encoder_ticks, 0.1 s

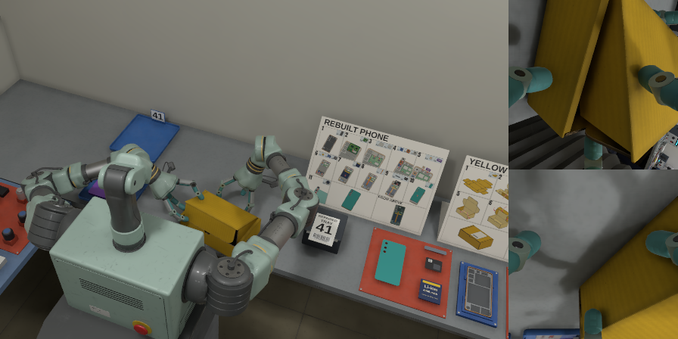R joints 76 15 -85 59 -110 97 22, 567 -41 845, -21 31 -93, -95 15 26, 97, tips 0 -56 147, 49 28 146, -49 28 147. L joints 45 44 -53 115 -117 74 -16, 446 73 886, 8 -71 -70, 62 -52 59, 79, tips 0 50 147, 40 -23 146, -41 -23 147. Torso joints 361. Base. Camera -528 -425 2151, 68 20 -71, 34 -94 6
2915,2221,1083,2716,797,3152,2298,97,0,-56,147,49,28,146,-49,28,147,2563,2551,1441,3353,715,2892,1863,79,0,50,147,40,-23,146,-41,-23,147,361,0,0,2048

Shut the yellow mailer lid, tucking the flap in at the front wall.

2915,2221,1083,2716,797,3152,2298,98,0,-56,147,49,28,146,-49,28,147,2566,2549,1443,3359,702,2886,1874,66,0,45,146,32,-18,145,-33,-18,146,361,0,0,2048
